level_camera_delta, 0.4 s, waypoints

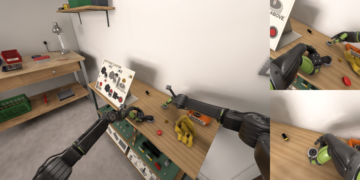R 235 528 604, -43 81 39, 69 1 72, 35, tips 15 13 124, 15 82 126, 6 43 73, -10 40 65, -21 39 59. L 37 544 484, 82 57 -6, -9 1 -100, 45, tips 17 -17 124, 25 -77 125, 8 -77 125, -10 -43 56, -22 -41 51. Base. Camera 575, 0 56 83, 100 0 0

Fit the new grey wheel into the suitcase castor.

R499532504500500500505t500496500i500502500m500500501r500500500l500500500 L500509498499500501485t504446475i496529491m497529488r500500500l500500500 B500500500
